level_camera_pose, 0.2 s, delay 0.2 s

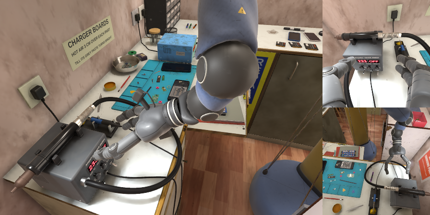R -139 387 327, -83 54 13, 26 17 95, 113, tips 0 -68 176, 15 67 178, -15 67 178. Base. Camera 1382, -2 66 75, 100 4 0
R465597332417554513526517595113t500500500i500500500m500500500 B500500500

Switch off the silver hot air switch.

R468614332415551515508485599113
